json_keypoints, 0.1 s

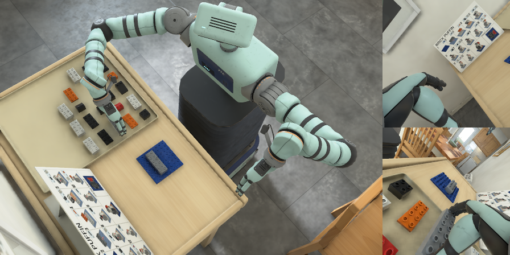R 505 -137 897, 0 0 -100, 12 99 0, 81, tips 13 -13 101, 17 91 103, 3 91 105. L 399 394 1148, 0 0 -100, -100 0 0, 81, tips 13 10 103, 18 -89 104, 3 -90 105. Base. Camera 876 514 2324, -36 -28 -89, -72 69 7
{"right": {"points": [505.4, -136.9, 1017.2, 499.3, -186.8, 897.2, 511.7, -87.0, 897.2], "thumb": [13.3, -12.9, 101.5], "index": [17.4, 91.0, 102.7], "middle": [3.3, 90.6, 104.7]}, "left": {"points": [399.0, 394.2, 1268.3, 348.5, 394.3, 1148.4, 449.1, 394.2, 1148.2], "thumb": [12.7, 10.3, 103.3], "index": [17.8, -89.0, 104.3], "middle": [3.5, -89.5, 105.3]}, "base": [0.0, 0.0, 0.000]}

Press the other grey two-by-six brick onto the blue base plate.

{"right": {"points": [498.7, -101.3, 1035.8, 493.0, -149.0, 915.7, 504.6, -53.5, 915.8], "thumb": [12.9, 0.6, 104.1], "index": [16.9, 79.1, 105.8], "middle": [3.4, 82.5, 105.7]}, "left": {"points": [399.0, 394.5, 1268.2, 348.4, 394.6, 1148.3, 449.0, 394.5, 1148.1]}, "base": [0.0, 0.1, 0.000]}
